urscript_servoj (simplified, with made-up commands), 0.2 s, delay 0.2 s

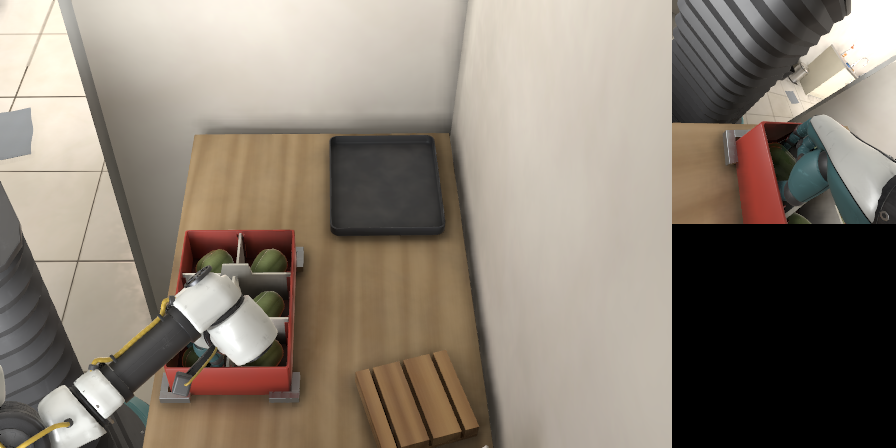R joints -2 46 108 90 -95 -91, 317 -300 43, 8 12 -99, -31 95 9, 29, tips 16 16 125, 15 75 126, 7 45 63, -10 43 56, -22 41 51. Torso joints 426. Base. Camera 131 -1018 1140, 34 57 -74, 85 -52 0
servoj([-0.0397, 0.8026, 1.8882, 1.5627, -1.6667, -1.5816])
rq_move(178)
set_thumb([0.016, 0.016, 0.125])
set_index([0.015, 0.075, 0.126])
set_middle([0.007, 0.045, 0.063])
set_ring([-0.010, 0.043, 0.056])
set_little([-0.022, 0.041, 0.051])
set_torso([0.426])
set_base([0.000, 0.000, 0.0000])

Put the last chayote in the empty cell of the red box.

servoj([-0.0339, 0.8012, 1.8838, 1.5623, -1.6709, -1.5820])
rq_move(218)
set_thumb([0.016, 0.030, 0.123])
set_index([0.016, 0.062, 0.123])
set_ring([-0.010, 0.042, 0.056])
set_little([-0.021, 0.041, 0.052])
